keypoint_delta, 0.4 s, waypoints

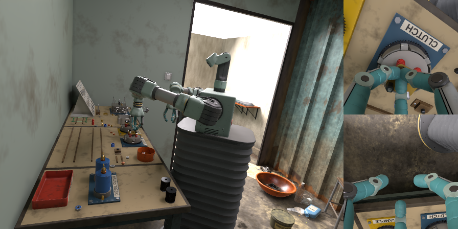R 47 418 1514, 0 100 0, -31 0 -95, 43, tips 0 -29 147, 26 15 147, -26 15 146. L -184 454 1328, 0 100 0, 98 0 -17, 0, tips 0 6 144, 7 -4 145, -8 -4 145. Base. Camera 550, 3 24 97, 99 -13 0

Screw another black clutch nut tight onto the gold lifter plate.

R485498466482500482518500519t500508500i492496500m506496500 L499488500524500495478500503t500513503i510494502m491494502 B500500500
